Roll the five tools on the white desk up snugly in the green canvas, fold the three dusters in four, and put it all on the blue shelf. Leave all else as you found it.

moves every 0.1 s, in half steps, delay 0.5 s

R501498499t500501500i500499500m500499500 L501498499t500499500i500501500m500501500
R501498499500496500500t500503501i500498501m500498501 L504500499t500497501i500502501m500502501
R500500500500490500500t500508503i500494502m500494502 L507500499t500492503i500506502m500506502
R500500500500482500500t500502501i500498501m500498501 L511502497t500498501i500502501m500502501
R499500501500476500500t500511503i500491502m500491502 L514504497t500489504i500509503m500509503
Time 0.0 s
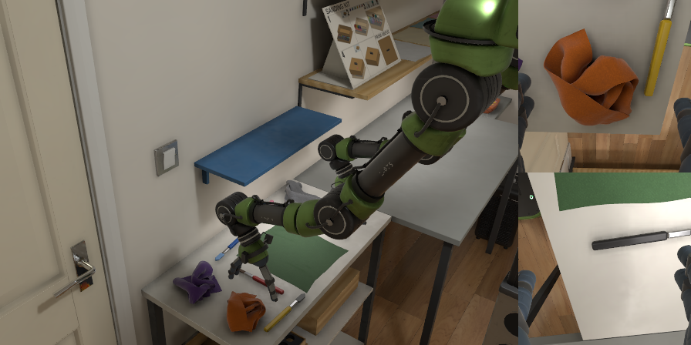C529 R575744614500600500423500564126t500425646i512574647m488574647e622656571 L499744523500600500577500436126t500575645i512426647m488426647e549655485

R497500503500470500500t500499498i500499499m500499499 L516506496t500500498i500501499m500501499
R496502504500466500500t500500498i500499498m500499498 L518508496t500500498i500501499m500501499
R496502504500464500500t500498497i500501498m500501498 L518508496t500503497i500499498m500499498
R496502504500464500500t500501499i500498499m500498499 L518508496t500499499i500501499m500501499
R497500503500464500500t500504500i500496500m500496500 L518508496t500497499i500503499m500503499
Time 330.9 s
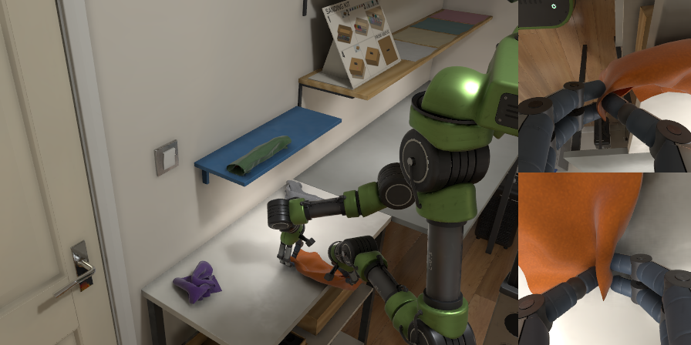C529 R529766576501600502439502421003t500491641i512511644m488511644e597678549 L569754544526590535431492572000t500506643i512492645m488493645e594696431

Rt500503499i500496499
Rt500504499m500497499
R503498500i500495499m500496499
hold
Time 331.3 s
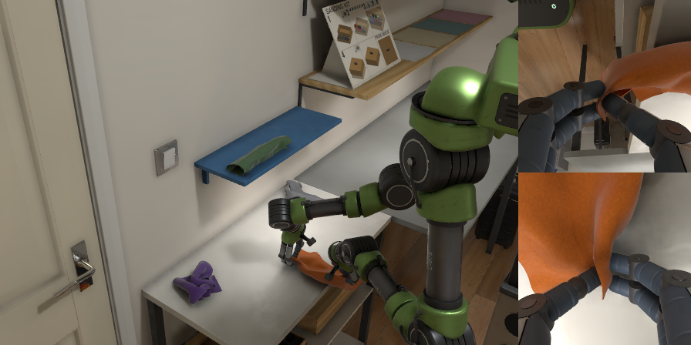C529 R530766577501600502439502421001t500492642i512510644m488509644e598679550 L569754544526590535431492572000t500506643i512492645m488493645e594696431

Rt500504498
Rt500505498i500495498m500496499
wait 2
R503498503i500495498 L503498500
R508488509501500501500 L504492504500502500500
R514478517501500504500 L506484506500504500500
R522466526503500506500 L507476510500506500500
R526458533504500510500 L508472511500508500500
R529452536504500510500 L510468516500510500500
R530450540505500511500 L512466519500510500500
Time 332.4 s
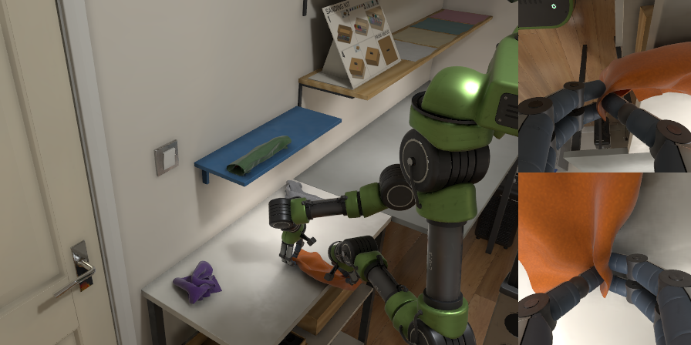C529 R530766577501600502439502421000t500492643i512509645m488508645e598679550 L569754544526590535431492572000t500506643i512492645m488493645e594696431

R533448543507502510500 L512466521501510501500
R535450544506502509500 L514466526501510501500
R535452547506502509500 L514466529503508503500
R536454549506502509500 L516468531503508503500
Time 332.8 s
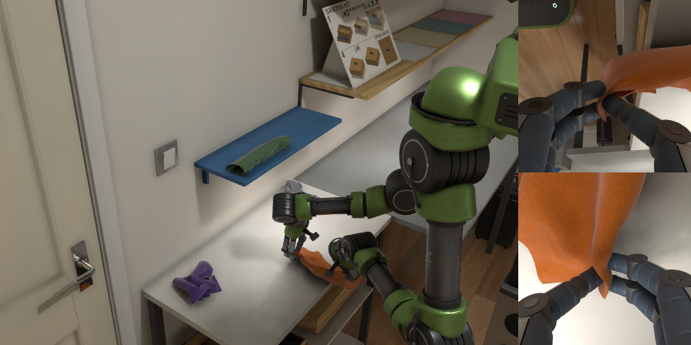C529 R532761581498600503439501421000t500492643i512509645m488508645e607685550 L570750546527590534433492574000t500506643i512492645m488493645e593696432

R536456549507502507500 L518470533503508503500
R536456549507502507500 L516468534503510503500
R536456549507504507500 L516468534501510504500
R536456549507504507500 L516468534501510504500
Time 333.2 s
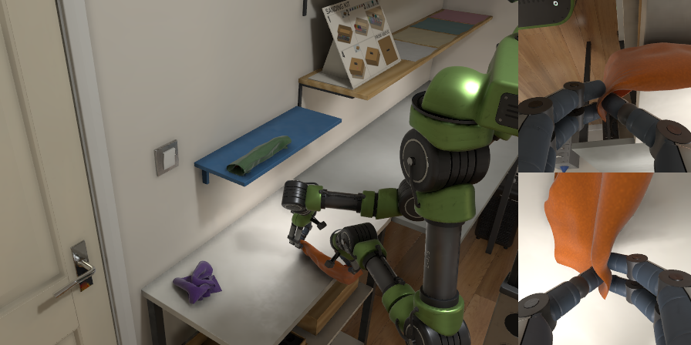C529 R537753588493600506438500422000t500492643i512509645m488507645e615689551 L572745550528590533437491577000t500506643i512492645m488493645e592697435

R536458549507504507500 L518470536503508503500
R537458550507502507500 L518472536503508503500
R539462552506504509500 L518474538503510503500
R540466553506506509500 L518478538501512504500
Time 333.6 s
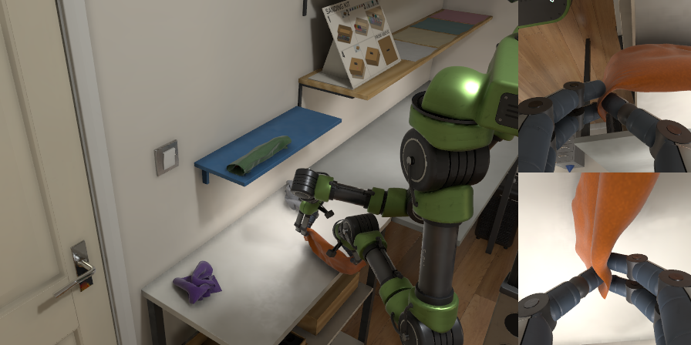C529 R542746596488599509437500422000t500492643i512509645m488507645e621692552 L574741555528590533441489580000t500506643i512492645m488493645e590698439

R540470553506508509500 L518480538501512504500
R542474554506508509500 L519482540501512504500
R540476553507510510500 L519484540503512506500
R539478552507510510500 L516486537503510506500
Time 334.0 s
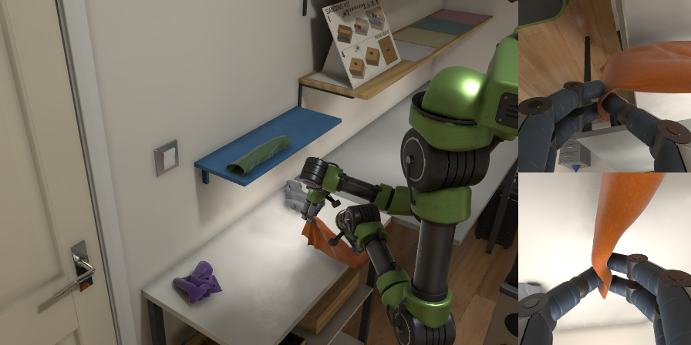C529 R548740604485598513436500423000t500492643i512509645m488508645e626694553 L576736560528590533445487582000t500506643i512492646m488493645e588699444

R535480544506508509500 L515488533501508504500
R531482537504506507500 L512490527501508504500
R519488523 L510492519
hold
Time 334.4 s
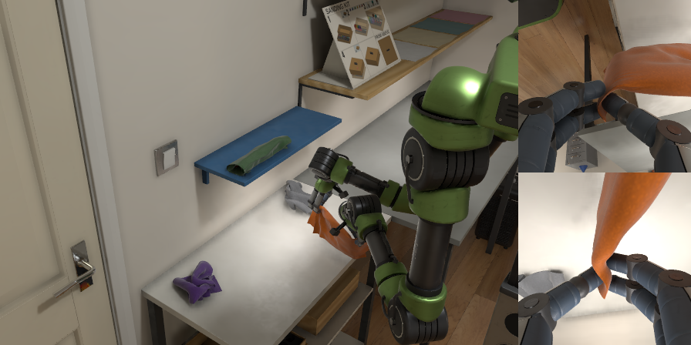C529 R553735612480597516433499426000t500492643i512509645m488507645e630695554 L579733567528591531451486586000t500506643i512492646m488493645e586700451

L503496503
R503498500
hold
hold
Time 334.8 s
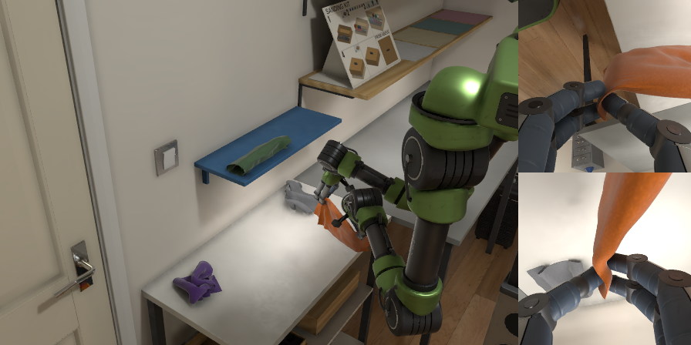C529 R558732620477595519430497429000t500492643i512509645m488507645e633696554 L581732572527591531455484588000t500506643i512492646m488493645e586700456

hold
hold
R494508494 L494508494500498500500
R489520491 L489518491499496499500
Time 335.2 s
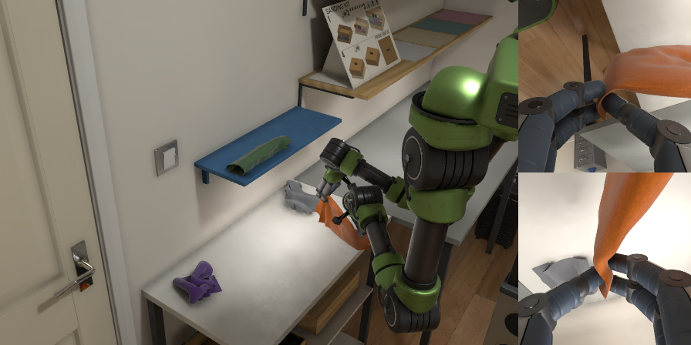C529 R559732621476595520430497429000t500492643i512509645m488507645e633696554 L581731573527591531456483588000t500506643i512492646m488493645e585700456

R479530487 L479528487
R473536484501502501500 L473534484499494499500
R468538481 L468536481500492497500
R462538478501502504500 L465536478500492497500
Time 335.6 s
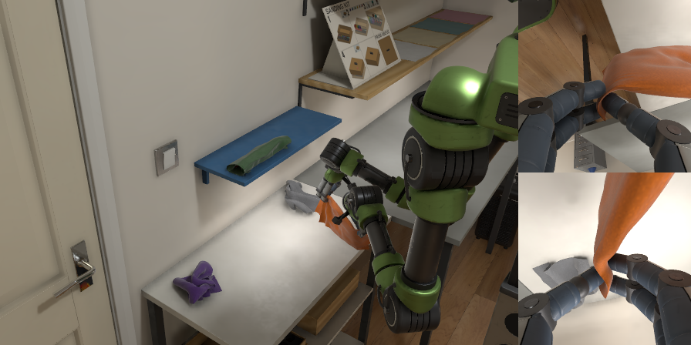C529 R559732621476595520430497429000t500492643i512509645m488507645e633696554 L581731573527591531456483588000t500506643i512492646m488493645e585700456

R459534475 L459536475499490496500
R455532474501502504500 L457534475497490497500
R455532474i500494498 L455532474497490497500
R455532474 L455532474499490499500
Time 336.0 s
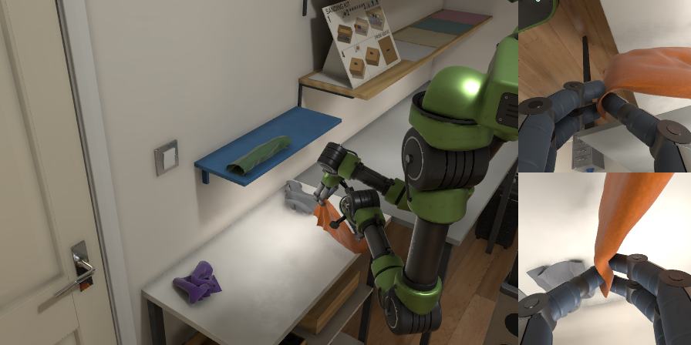C529 R556737619476595520429497429000t500492643i512509645m488507645e631695554 L578735571527591531454484587000t500506643i512492646m488493645e586700454

R455534474501502501500 L455534474499490499500
R457534475503502503500 L455536474499490499500
R457536475501502504500t500506498 L455536474499490499500
R457536475 L457538475497490497500
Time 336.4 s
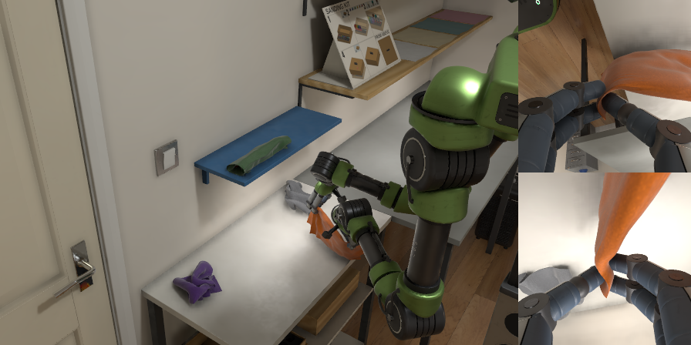C529 R549742616475594521429497430000t500492643i512509645m488507645e628694554 L572741568528591531449486585000t500506643i512492646m488493645e587700452

R458536474500502503500m500496499 L457536475499490496500
R457534475 L455536477500490497500
R457534475500502503500 L455534474500490497500
R455532474501502504500m500495498 L455532474499488499500
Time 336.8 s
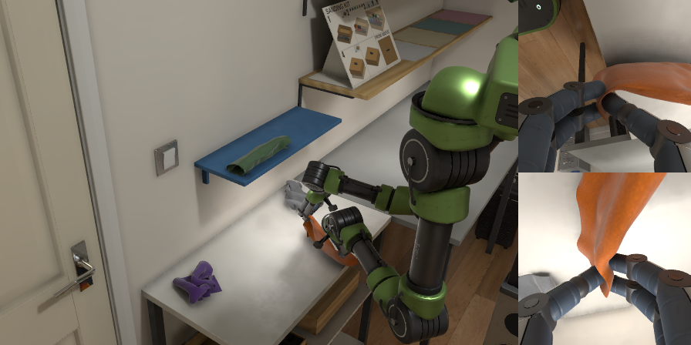C529 R542748612474594522428497431000t500492643i512509645m488507645e623693554 L564746564527591532445487582000t500506643i512492646m488493645e588700450

R455530474 L455530474497488497500
R458526474 L457526475497488497500
R462522478501502501500 L462524478
R471518481 L468520481499494499500
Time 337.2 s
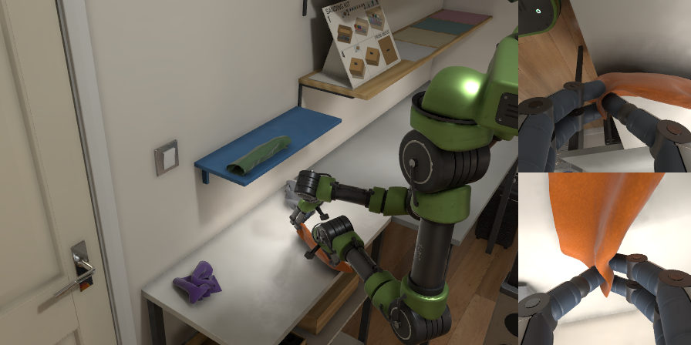C529 R535754608473594523427496432000t500492643i512509646m488508645e617690554 L557752560527590533440489579000t500506643i512492646m488493645e589699449

R479510487501500501500 L479512487
hold
L497500497500498500500
hold
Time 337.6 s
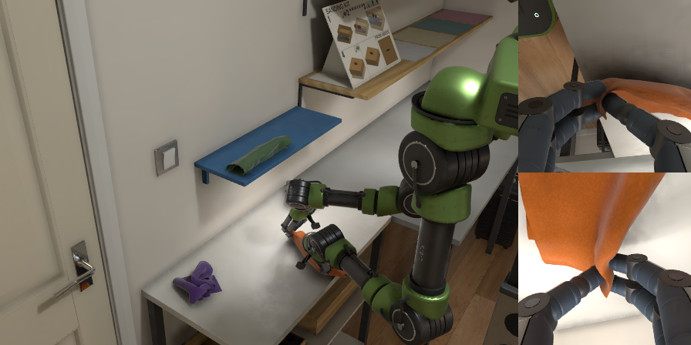C529 R528758604472593524427495432000t500492643i512509646m488507645e611687554 L550757556527590534435491576000t500506643i512492646m488493645e589699450

hold
hold
R497504497
R492510494
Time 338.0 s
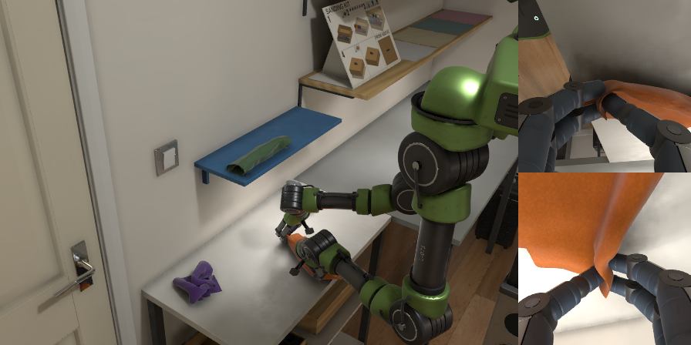C529 R525760602472593524426495432000t500492643i512509646m488507645e608685554 L547759555527590534434492574000t500506643i512492646m488493645e589699450

R489516491
R489516491
R492512494
hold
R500502497
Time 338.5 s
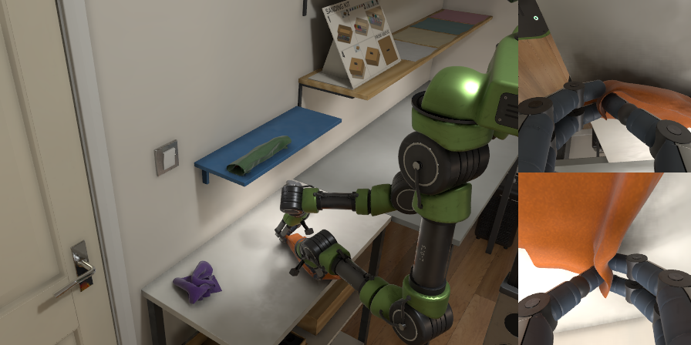C529 R524761602471593524426495432000t500492643i512509646m488507645e607685554 L547759555527590534433492574000t500506643i512492646m488493645e589699450

hold
hold
hold
R499496496t500505498m500496498 L501500499
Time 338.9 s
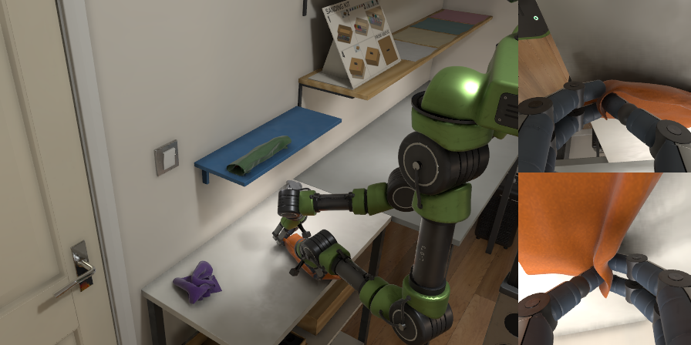C529 R522764601472593524426495432000t500492643i512509646m488507645e604683554 L547759555527590534433492574000t500506643i512492645m488493645e589699450

R494496494t500499500i500499499m500501500
R492494491t500490502i500507501m500509501
R490494490t500491502i500506501m500508501
R490494490t500484502i500515501m500516501
R492494489t500495501i500505501m500505501
R493496490t500490500i500511500m500511500
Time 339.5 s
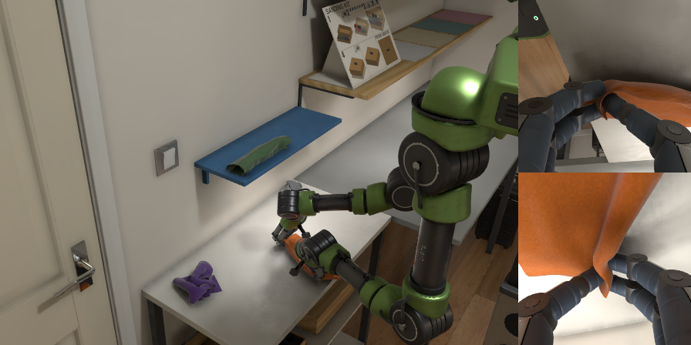C529 R522763601472593524427495432000t500492643i512509646m488507645e604683554 L547759555527590534433492574000t500506643i512492645m488493645e589699450

R493496490t500492500i500508500m500508500
Rm500508500
hold
hold
